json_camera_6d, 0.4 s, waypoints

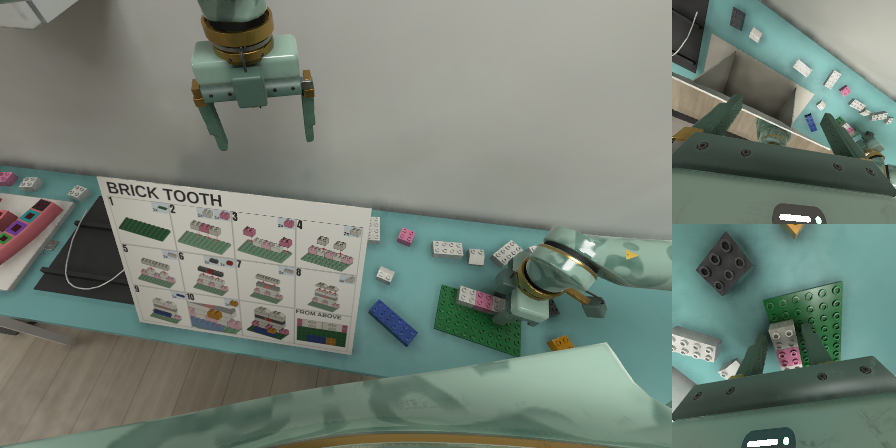R 324 160 606, 0 54 84, -33 79 -51, 48. L -98 -124 432, 0 54 84, 99 -13 8, 110. Base. Head -9 57. Camera 622, 0 -54 -84
{"right": {"position": [0.324, 0.160, 0.606], "rotation": [0.943, 0.283, -0.177, -0.334, 0.793, -0.510], "gripper": 0.048}, "left": {"position": [-0.098, -0.124, 0.432], "rotation": [-0.151, -0.832, 0.534, 0.989, -0.127, 0.081], "gripper": 0.110}, "base": [0.000, 0.000, 0.000], "head": [-0.150, 1.000]}

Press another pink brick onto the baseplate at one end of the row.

{"right": {"position": [0.323, 0.156, 0.600], "rotation": [0.943, 0.283, -0.176, -0.334, 0.793, -0.509], "gripper": 0.048}, "left": {"position": [-0.098, -0.124, 0.432], "rotation": [-0.150, -0.832, 0.534, 0.989, -0.126, 0.081], "gripper": 0.110}, "base": [0.000, 0.000, 0.000], "head": [-0.151, 0.999]}
